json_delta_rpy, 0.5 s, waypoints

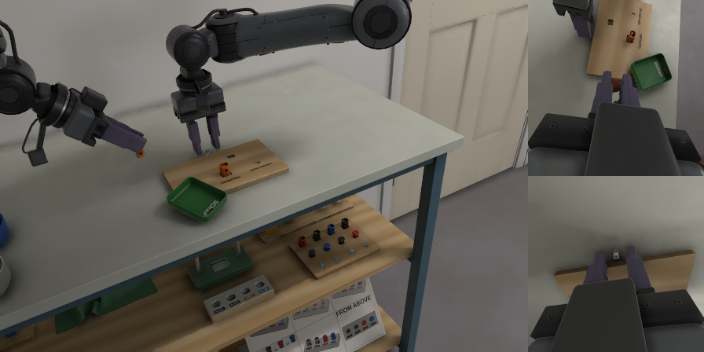R 407 -56 27, 0 0 -100, -49 -87 0, 30. L 410 110 120, -35 -63 -69, -88 48 0, 14. Base. Camera -183 527 478, 51 -66 -55, -83 -56 -9

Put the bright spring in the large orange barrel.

{"right": {"position": {"x": -0.8, "y": 0.1, "z": -8.2}, "rotation": {"roll": 0.1, "pitch": 0.0, "yaw": 0.0}}, "left": {"position": {"x": 0.0, "y": 0.1, "z": 0.0}, "rotation": {"roll": -0.1, "pitch": 0.1, "yaw": 0.0}, "grip": 0.00}, "base": {"forward": -0.2, "left": -0.1, "turn_left": 0.0}}
